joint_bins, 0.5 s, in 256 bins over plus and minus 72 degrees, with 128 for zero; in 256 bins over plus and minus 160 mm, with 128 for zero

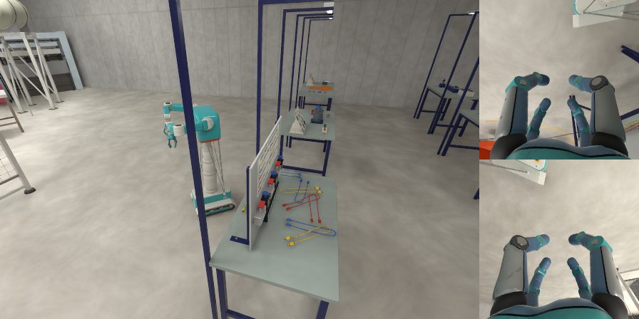R joints 86 49 -77 118 87 -94 111, 387 -166 223, 8 -17 -98, 91 -39 14, 44, tips 0 -29 123, 28 0 123, 0 28 123, -28 0 123. L joints 87 49 -79 117 90 -93 120, 386 174 221, 4 19 -98, -81 -56 -14, 44, tips 0 29 123, 29 0 123, 0 -29 123, -29 0 123. Torso joints 482. Base. Camera 513 2414 1230, -31 -82 -48, -93 36 -2

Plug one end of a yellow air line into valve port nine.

128 128 128 128 128 128 128 88 128 128 128 128 128 128 128 128 128 128 128 128 128 128 128 128 128 128 129 89 128 128 128 128 128 128 128 128 128 128 128 128 128 212 130 155
